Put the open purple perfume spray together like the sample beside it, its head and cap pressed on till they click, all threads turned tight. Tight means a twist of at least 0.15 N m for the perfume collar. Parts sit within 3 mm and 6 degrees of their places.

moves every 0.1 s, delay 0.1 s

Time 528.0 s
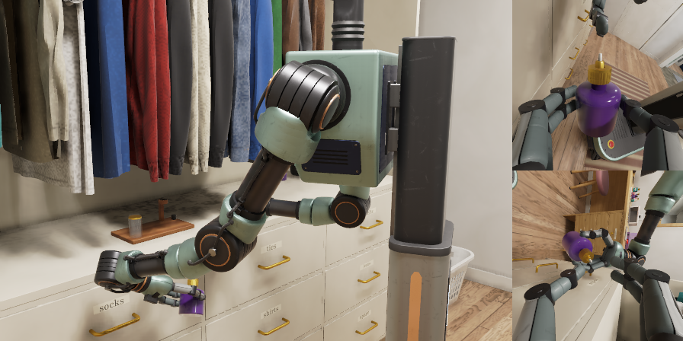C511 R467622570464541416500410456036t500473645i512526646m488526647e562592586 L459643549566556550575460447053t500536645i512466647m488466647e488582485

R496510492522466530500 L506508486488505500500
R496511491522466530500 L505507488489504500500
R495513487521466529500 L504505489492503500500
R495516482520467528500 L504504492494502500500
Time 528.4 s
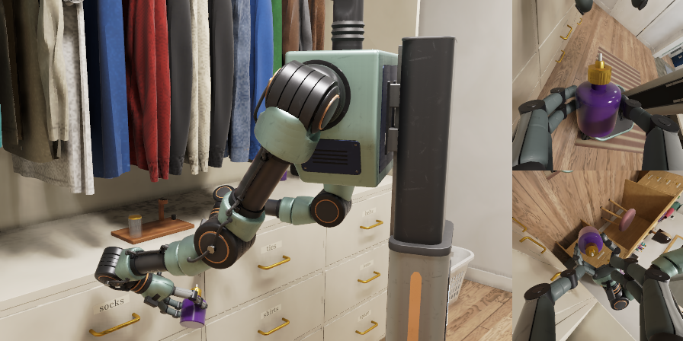C511 R465627566484556418559439447036t500473645i512526646m488527647e549591582 L461646545569563537571452449053t500536645i512466647m488466647e488581487

R496517479515473522500 L503502495
R498518479511481515500 L502500497498500500500
R499517480506490508500
R499516481
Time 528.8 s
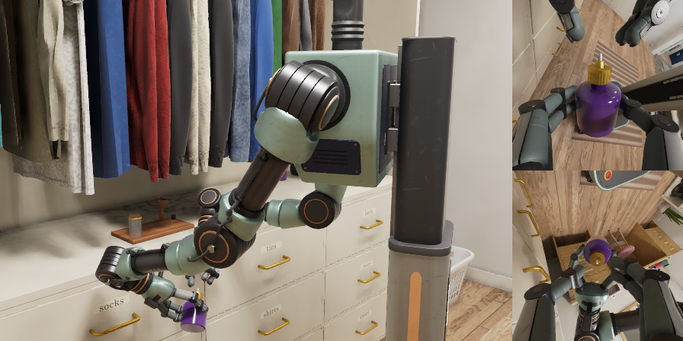C511 R464634558493565425585464461036t500473645i512526646m488527647e543590573 L462647543569564534571450451053t500536645i512466647m488466647e488581487

R499514483
R499512485 L501500498
R500508491
R501503496
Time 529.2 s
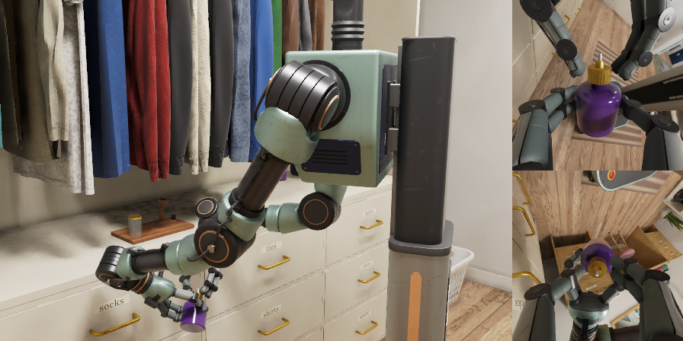C511 R463639553493566425585464461036t500473645i512526646m488527647e543590569 L462647543569564534571450451053t500536645i512466647m488466647e488581487

R501500499
hold
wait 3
R501501499500501499500t500505500i500496500m500495500
R500501499500502498500
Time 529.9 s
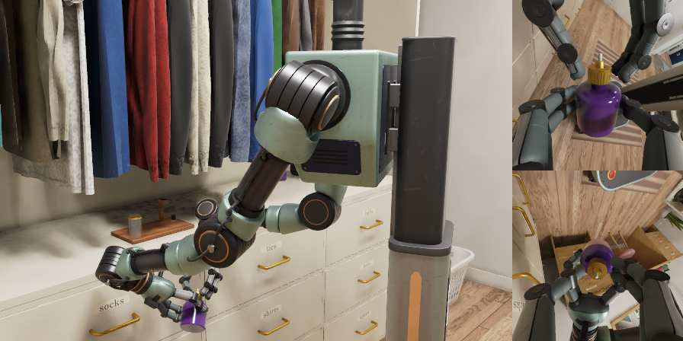C511 R463639553493566425584464460034t500474645i512525646m488526647e543590569 L462647543569564534571450451053t500536645i512466647m488466647e488581487

R500502499500502497500t500505500i500496500m500495500
R500502499500502497500t500505500i500496500m500495500
R501502499499502497500t500505500i500496500m500495500
R501501500499503497500t500505500i500496500m500495500
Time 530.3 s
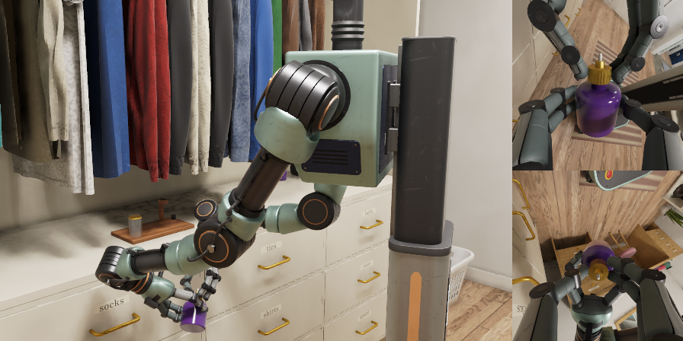C511 R463640553493565425581460458023t500480646i512520646m488520647e542590570 L462647543569564534571450451053t500536645i512466647m488466647e488581487

R501501500500503497500t500499500i500496500m500499500
R500502499500505494500i500496500
R501502499498516481500t500506498i500497499m500494498 Lt500462487i500534488m500534488
R501501499497529467500t500513496i500493498m500489497
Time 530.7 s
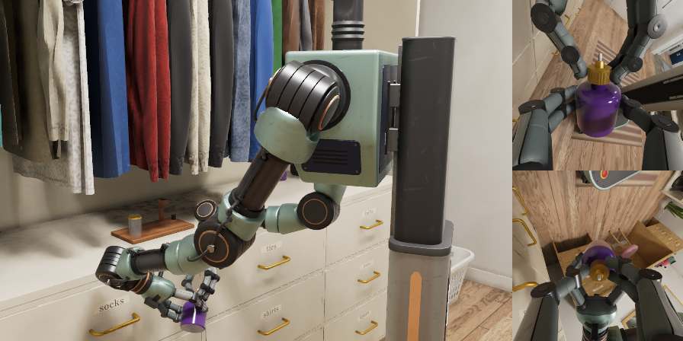C511 R463640553494565424570449450022t500480645i512517647m488521647e542590570 L461647543569564534571450451053t500536645i512465647m488466647e488581487

R501501499496535459500t500517494i500490496m500485495
R501501499496538457500
R501501499496538457500i500489496m500483494
R501501499496538456500
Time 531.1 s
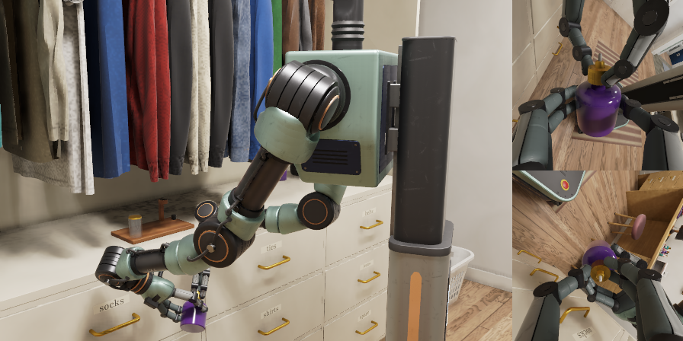C511 R463641553493565424499424435018t500484645i512517646m488521647e543590570 L461647543569564534571450451053t500536645i512465646m488466647e488580487

R501500499496537457500 L503499498501501500500
R501500499496537457500
R501501499496537457500
R501501499496538456500
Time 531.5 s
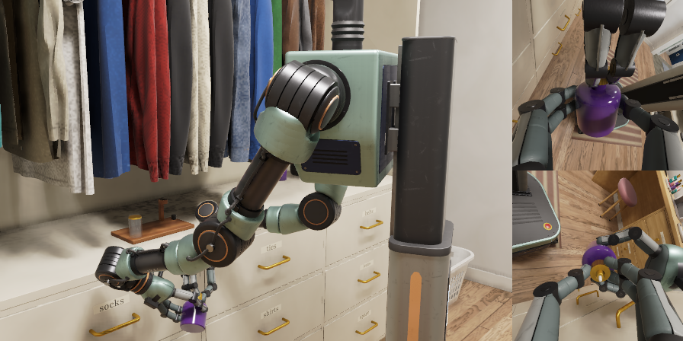C511 R464640553494565424427445459018t500483645i512517646m488520647e543590570 L461647544569564534571449451053t500535645i512465646m488465647e487580487

R500501499497538456500
R500501499497538457500
R500501499496537458500
R501501499496538456500i500491497m500486495
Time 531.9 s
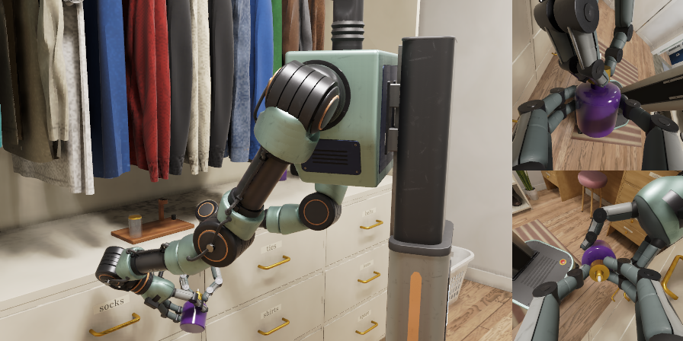C511 R464640553493565424400501509018t500482645i512516646m488519647e543590569 L462647543569564534571449451053t500535645i512465647m488465646e487580487

R500501500496537456500
R500501499496537457500 L501498498
R500501499496538457500
R500501499497538457500
